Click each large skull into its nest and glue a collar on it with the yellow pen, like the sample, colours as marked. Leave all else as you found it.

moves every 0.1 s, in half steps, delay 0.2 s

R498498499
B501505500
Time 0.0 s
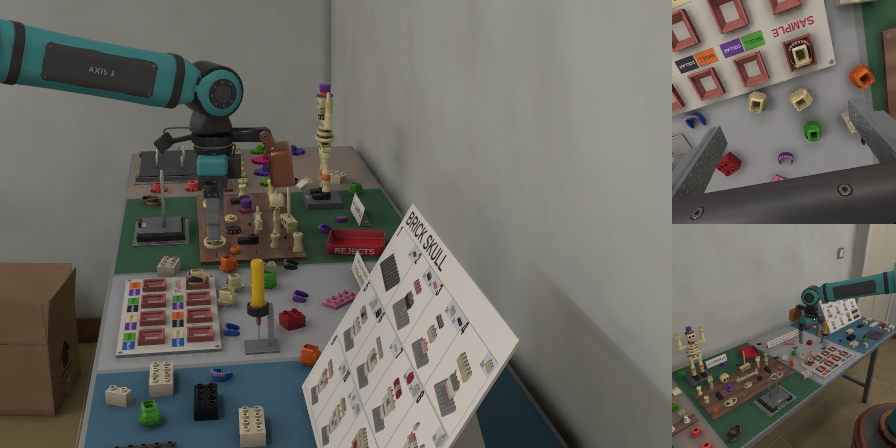C519 R445637628500600500494500600110

B504516500
B508532500
B512545500
B514552500
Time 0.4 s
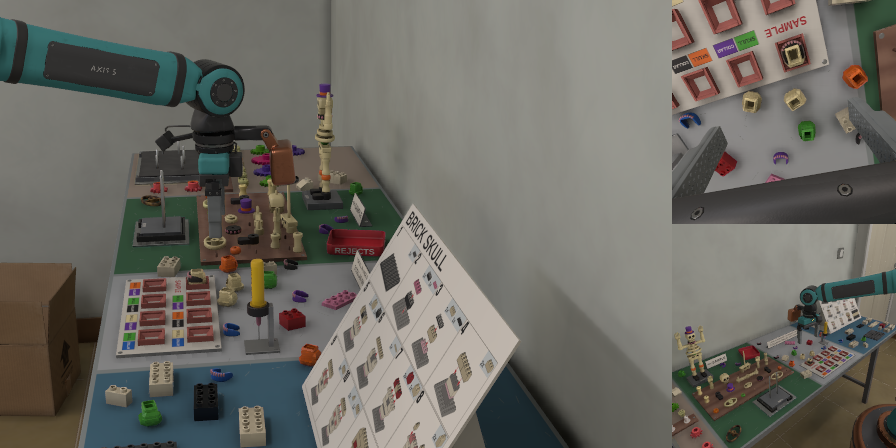C519 R446637634500600500494500600110

B514553501
B512549501
R497496497 B510539500
B506524500
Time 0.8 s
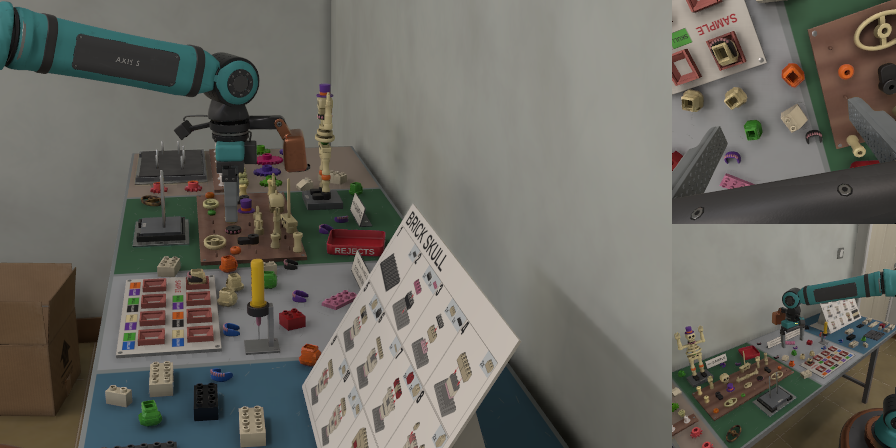C519 R450637657500600500494500600110

hold
hold
hold
hold
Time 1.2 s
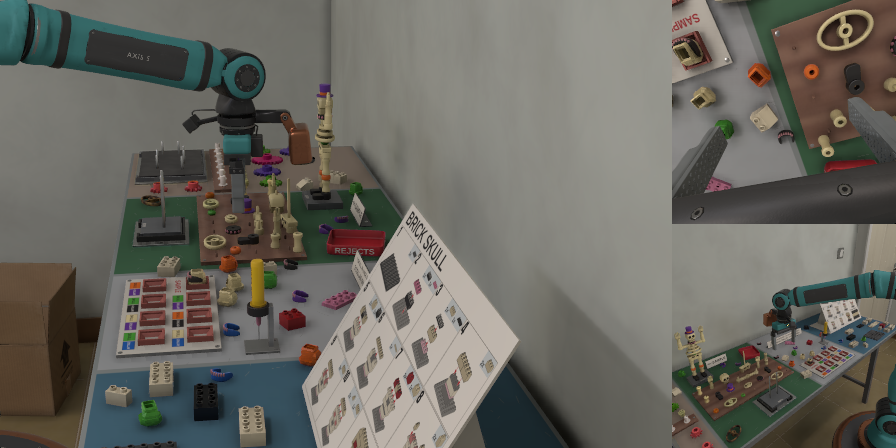C519 R451637663500600500494500600110

hold
hold
hold
R508498480500500500460
R520498456500502500460
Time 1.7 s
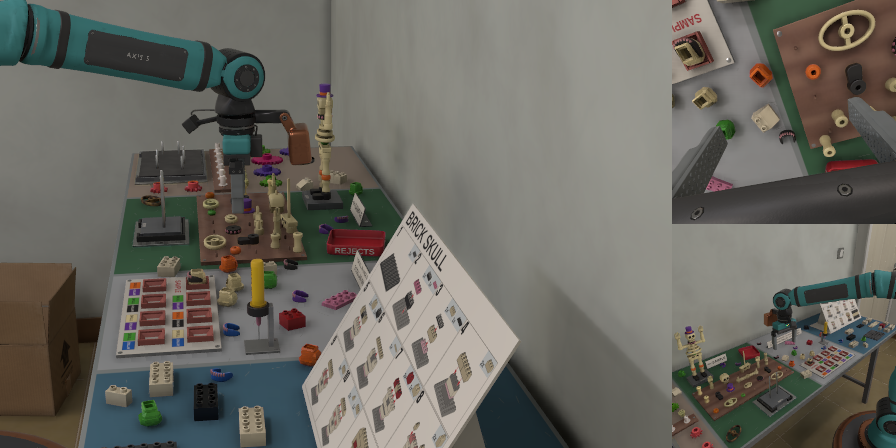C519 R451637663500600500494500600110

R540502420500506500460
R552512393500510500460
R557540386500512500467
R552568395501512498500
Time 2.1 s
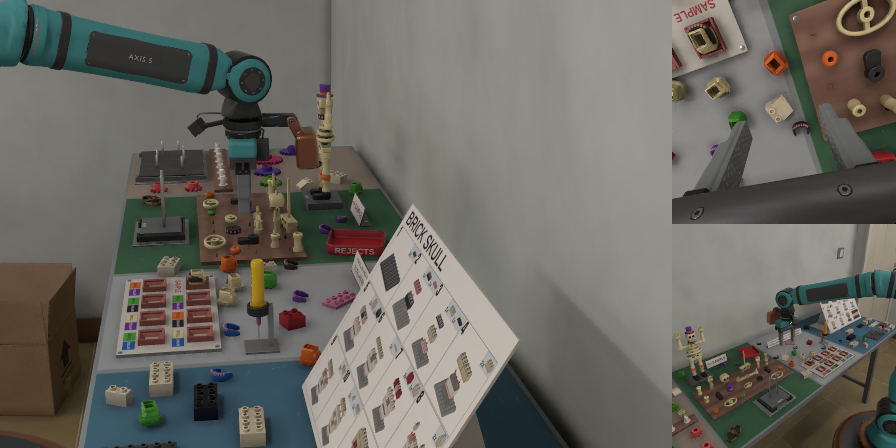C519 R457638652500600500496500600041

R537576422
R524566449499506497500
R510540474
R504518489
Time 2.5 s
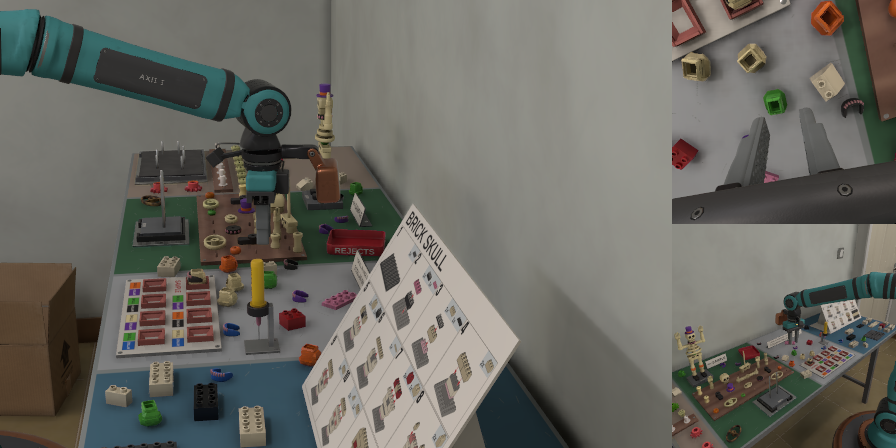C519 R465650637500600501502499600029

R499504496
hold
hold
hold
hold
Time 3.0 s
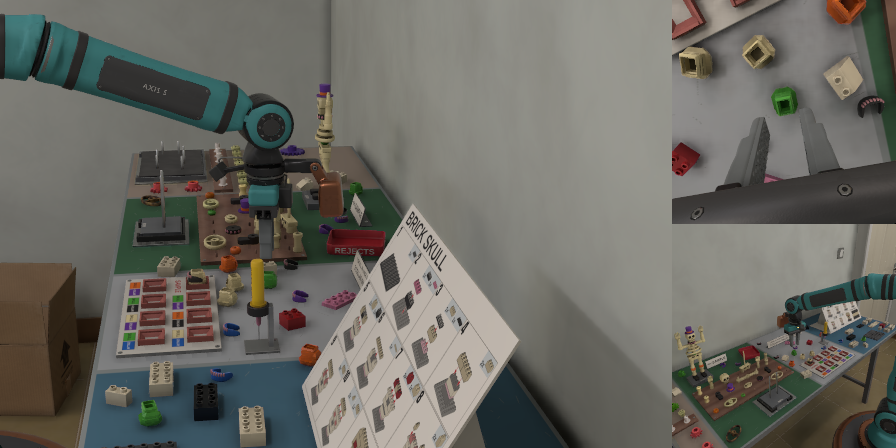C519 R466652636500600500503500600029

R498496499
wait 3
R498514499
R498532499
R498548499499500502500
R498552499
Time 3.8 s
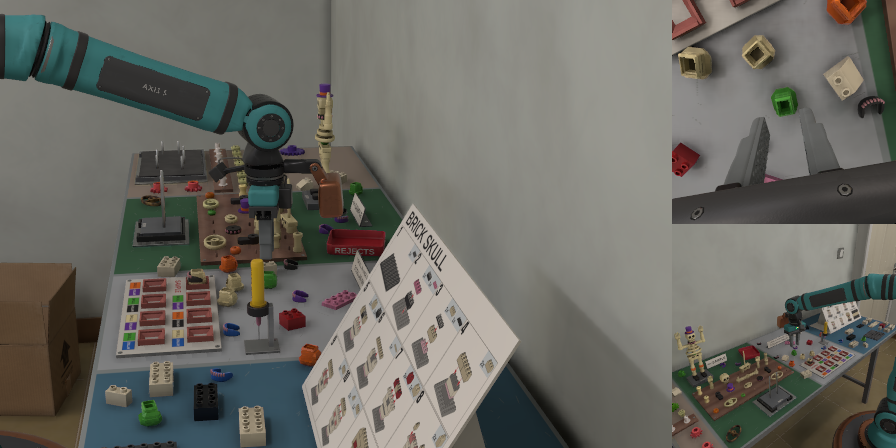C519 R466654636500600500503500600029

R498548499
R498538499
R498522499
hold
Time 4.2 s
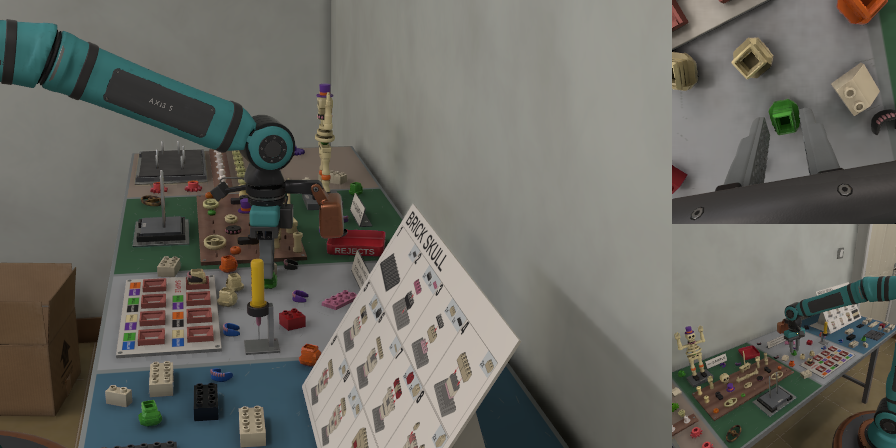C519 R466663636500600500503500600029

hold
hold
R498484499
R498470499
R498452499
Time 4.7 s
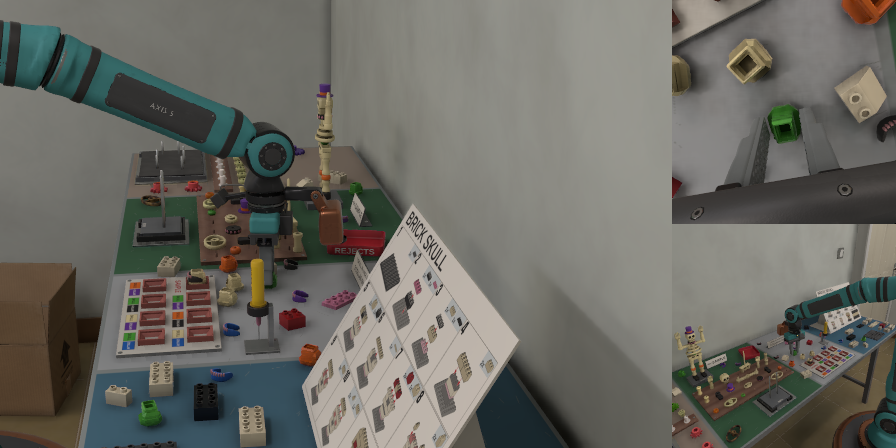C519 R466664636500600500503500600029

R499442497
R499442497
R498452499
R498470499
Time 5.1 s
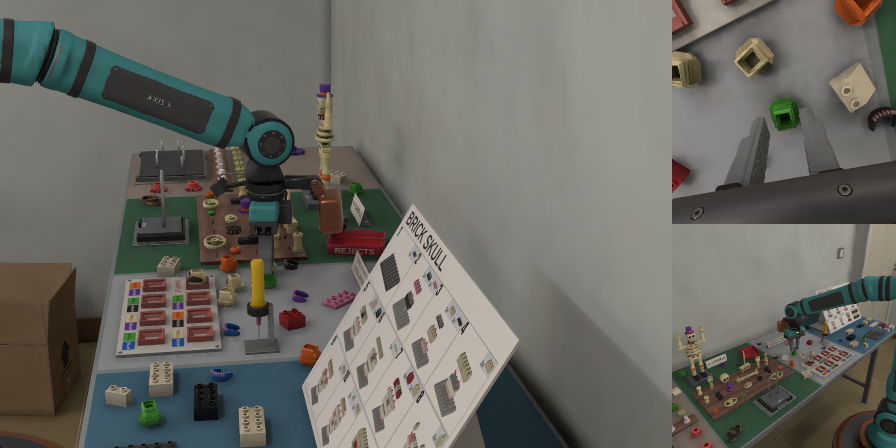C519 R466657636500600500503500600029

hold
hold
hold
R500516500
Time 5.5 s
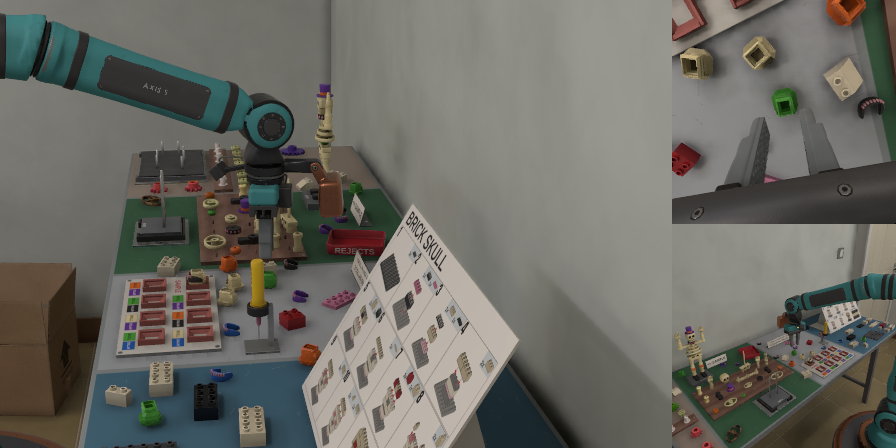C519 R466652636500600500503500600029

R500534500503502499500
R500548500
R498552499
R498546499
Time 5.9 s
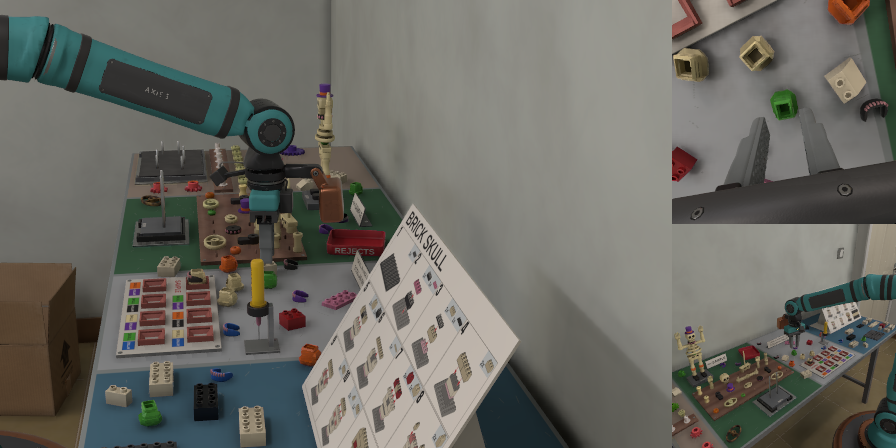C519 R466657636500600501503499600029

R498538499
R498522499
hold
hold
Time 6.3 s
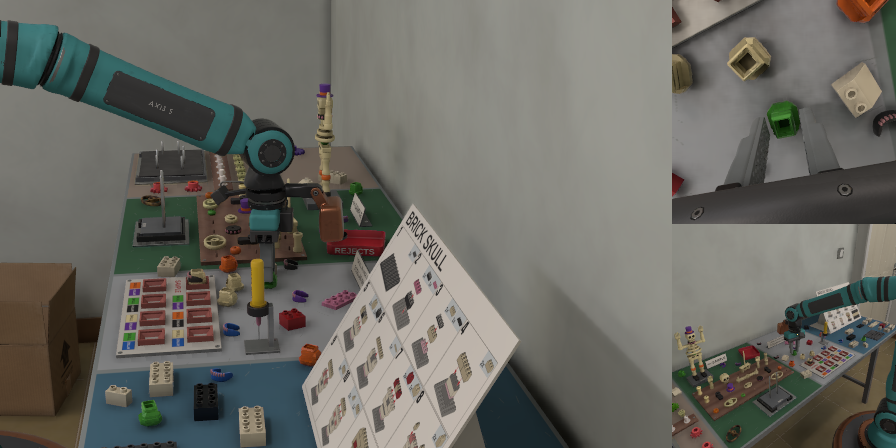C519 R466664636500600501504499600029

hold
R501484498
R501470498
R498452499
R496444499
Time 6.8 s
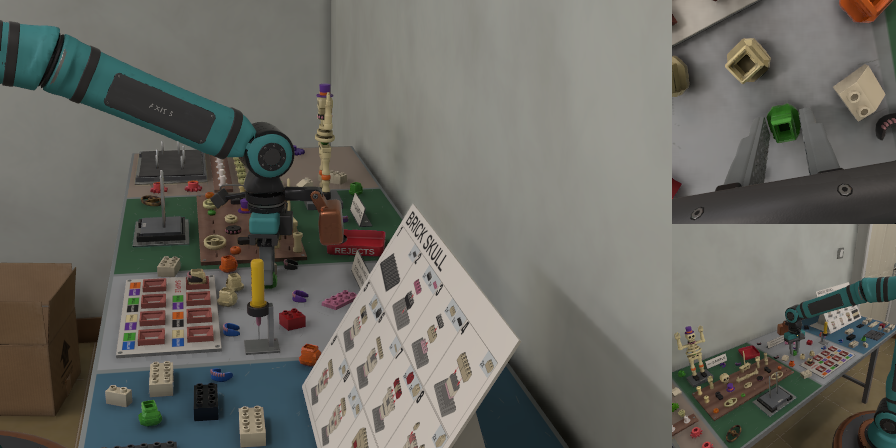C519 R466663636500600501504499600029

R498444499
R498452499
R498470499
R498484499
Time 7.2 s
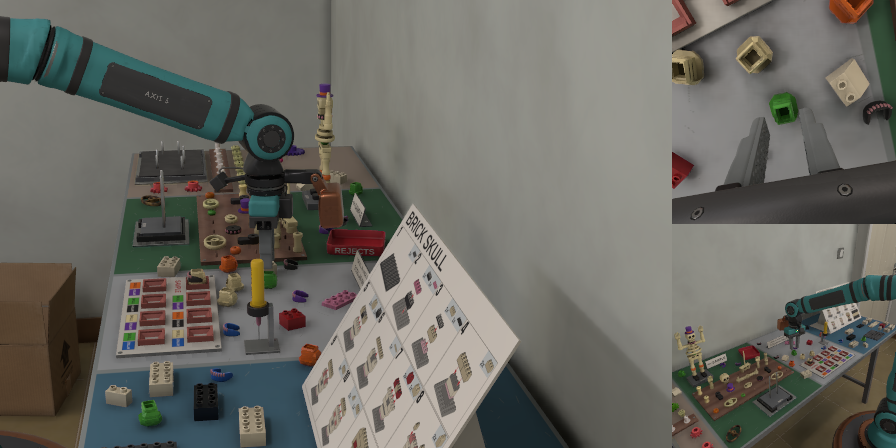C519 R466655636500600501504499600029

hold
hold
hold
R498514499
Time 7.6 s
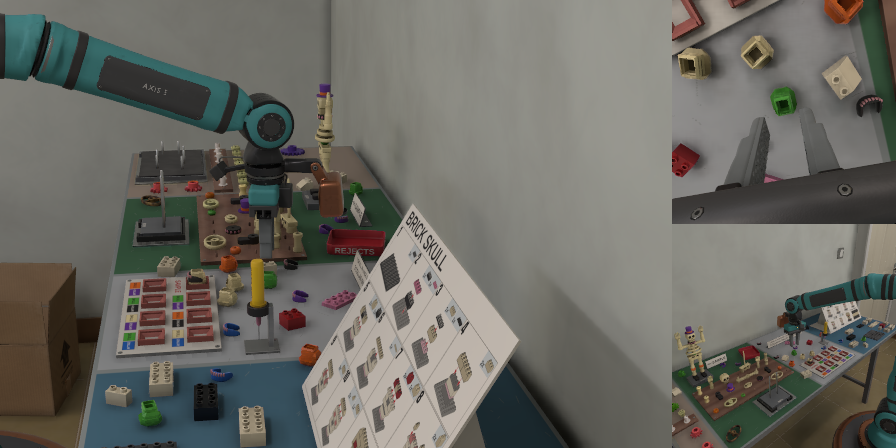C519 R466652636500600501504499600029

R498532499498500499500
R498548499
R500552500
R498548499
R499538497500500500500
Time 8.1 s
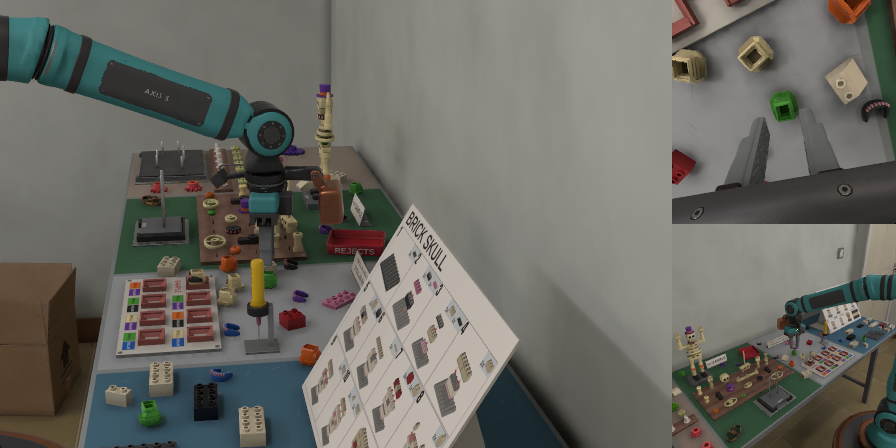C519 R466658636500600500504500600029

R499522497
R498510499
hold
R498498499
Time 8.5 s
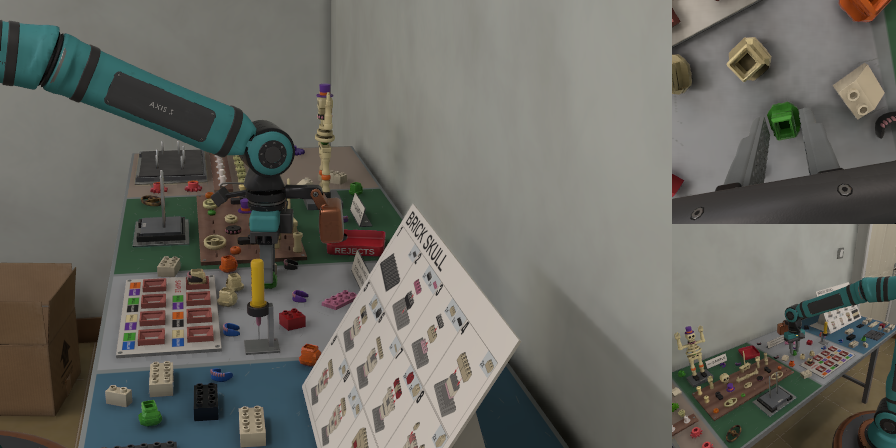C519 R466664636500600500504500600029

hold
R498496499
R498484499
R498470499
R499452497
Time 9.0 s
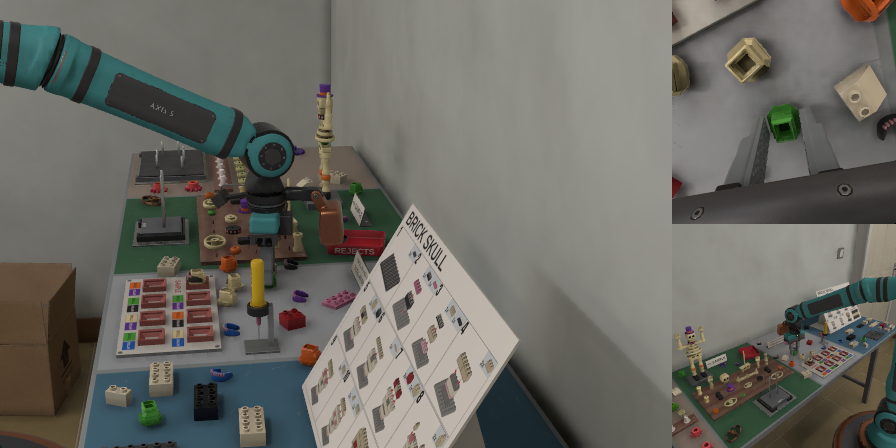C519 R466664636500600500504500600029

R499444497
R498444499
R498452499
R498470499
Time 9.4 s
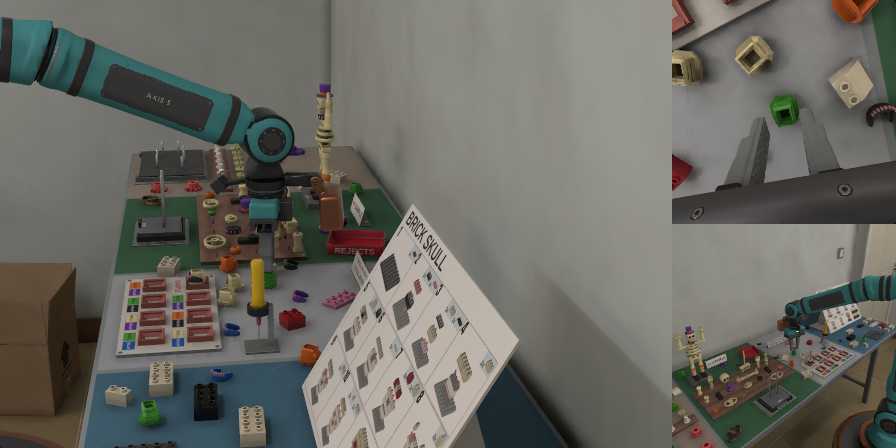C519 R466656636500600500504500600029

R500484500
hold
hold
hold
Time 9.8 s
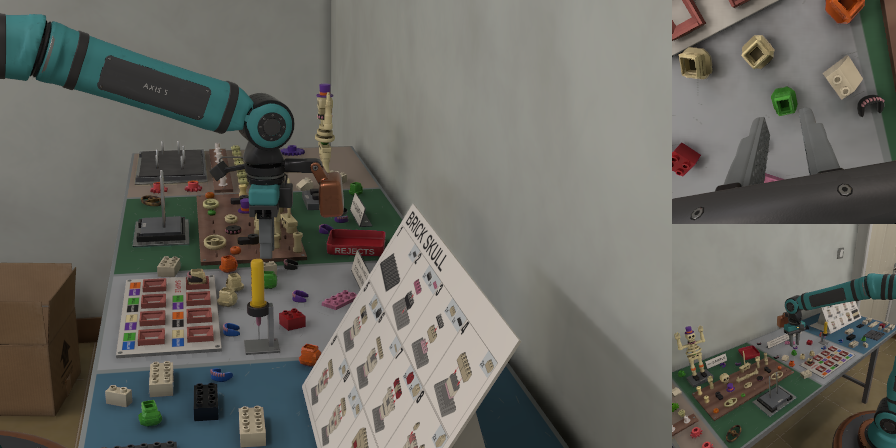C519 R466652636500600500504500600029

R496514499
R496532499
R496548499
R498552499
R498548499
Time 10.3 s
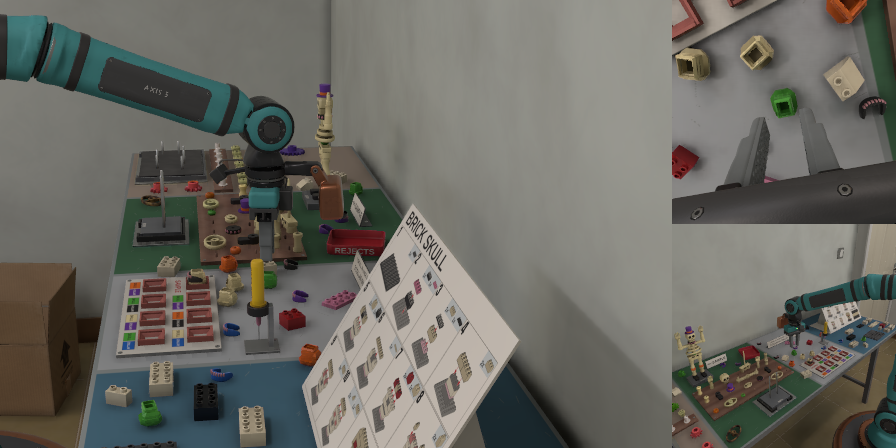C519 R466655636500600500504500600029

R498538499
R499522497
R499510497
hold
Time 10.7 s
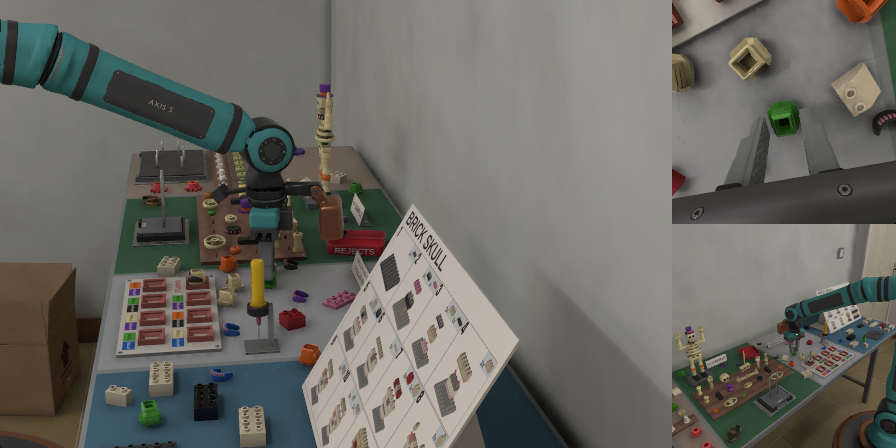C519 R466664636500600500504500600029

hold
R498498499
R498498499500500500471
hold
hold
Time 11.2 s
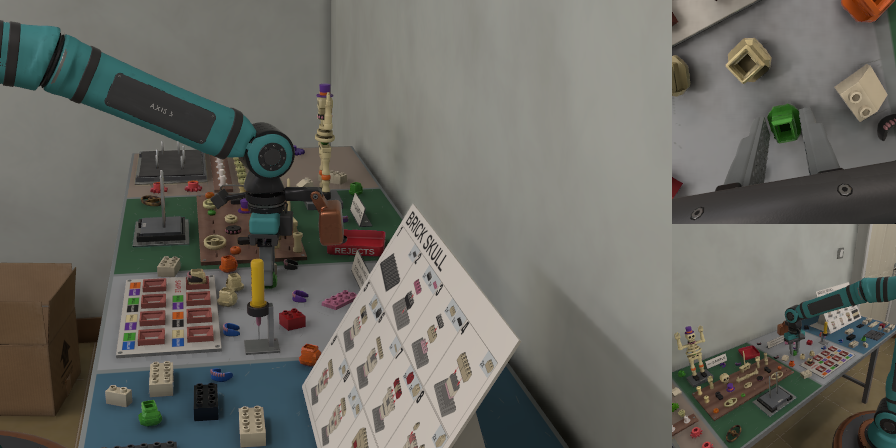C519 R466665636500600500504500600029

hold
R498494499
R498480499
R498458499
R495430496500498500500
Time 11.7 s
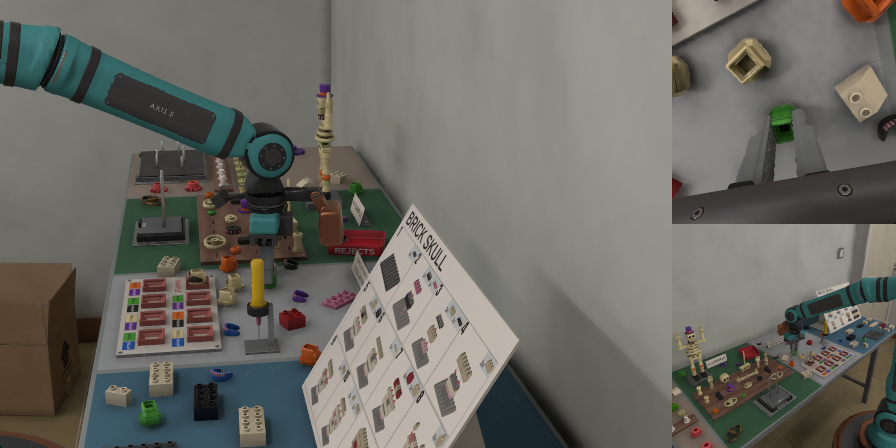C519 R466664636500600500504500600016

R482410490
R451412476500496500500
R417432457500492500500
R392458437500490500500
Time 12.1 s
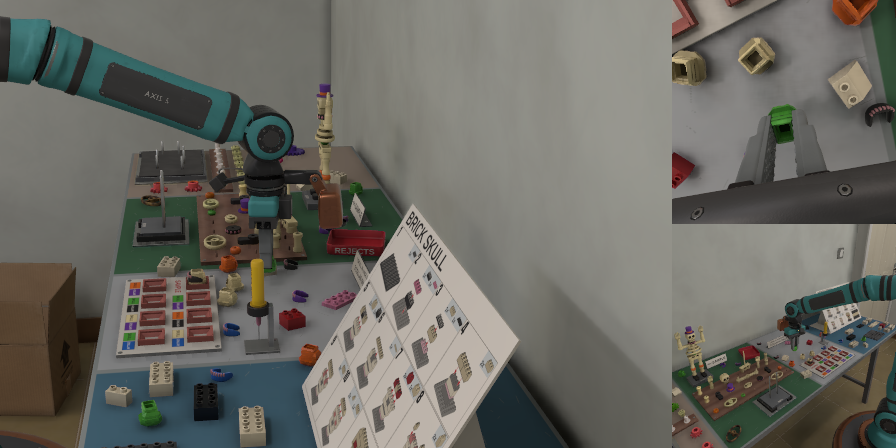C519 R464653635500600500503500600016

R382480423500490500500
R386494410500490500500
R394498398500490500500
R406500387499490502500
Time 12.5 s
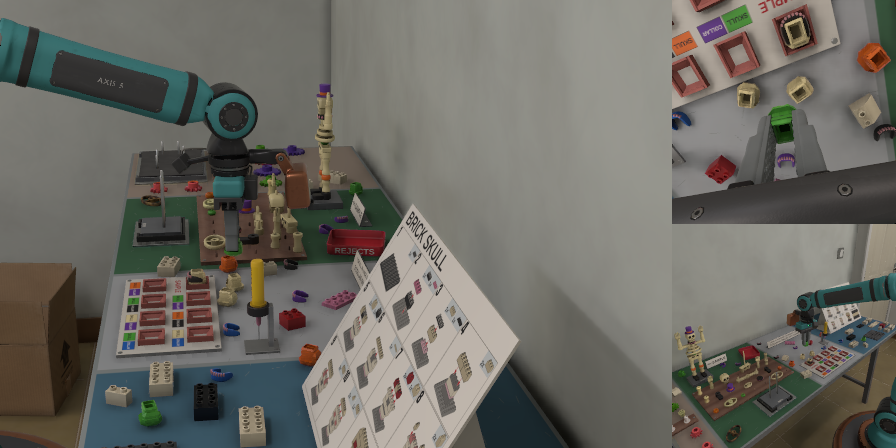C519 R447646624500600500497500600016

R417500378499490502500
R434500368497490501500
R446500364498490499500
R461514370498490499500
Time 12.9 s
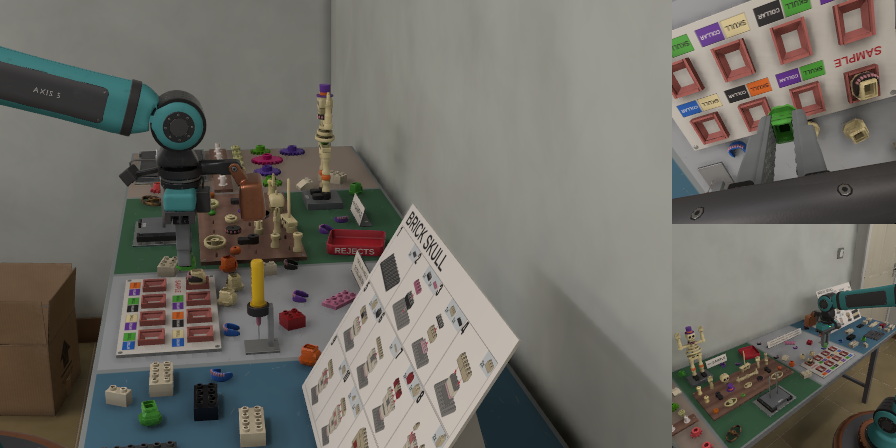C519 R431646605500600501491499600016

R473530387498492499500
R483544421
R493546456
R497534482
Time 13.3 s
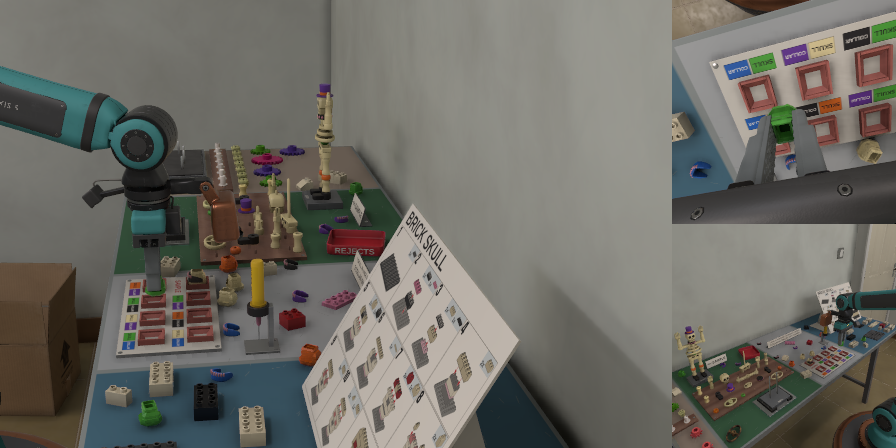C519 R425649583500600501486499599016

hold
hold
hold
R498498499500498500500
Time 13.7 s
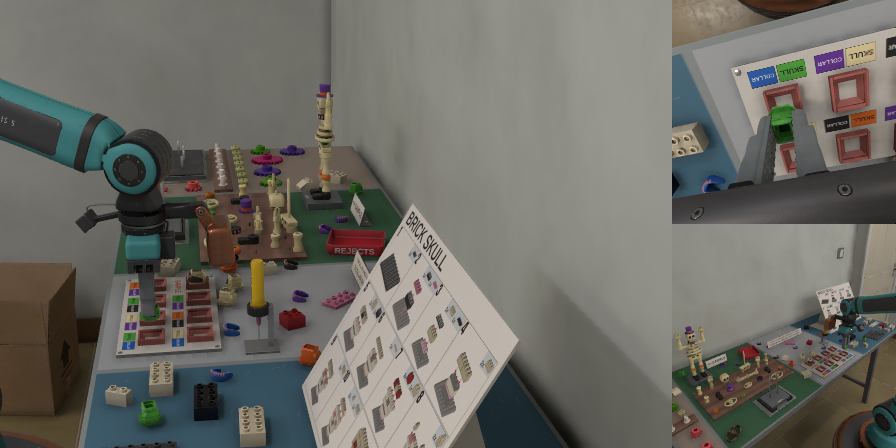C519 R424655580500600500485500599016

hold
hold
hold
R500514500
R499530502
